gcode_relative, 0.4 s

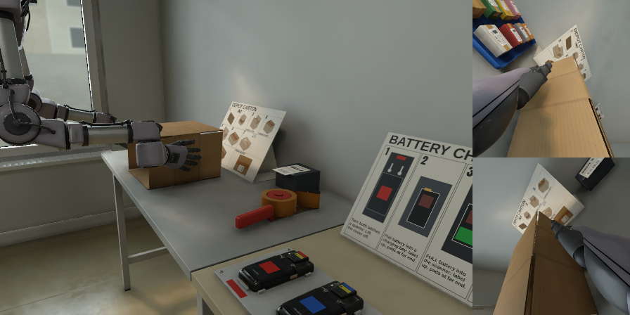R 470 -152 158, 12 99 -4, 94 -13 -33, 28, tips 55 104 74, 30 141 100, 5 153 102, -20 145 98, -44 122 85. L 460 168 121, 14 -99 5, -95 -12 30, 29, tips 55 -104 74, 30 -143 97, 5 -153 102, -20 -144 97, -44 -123 85. Base. Camera 82 -1255 434, 49 83 -26, 86 -51 1

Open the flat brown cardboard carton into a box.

T1 G91 G1 X-25.5 Y-6.2 Z-37.3 A0.0 B-12.1 C1.0 S28.5
T2 G91 G1 X-22.9 Y-2.6 Z-6.1 A4.9 B-10.2 C0.8 S28.8
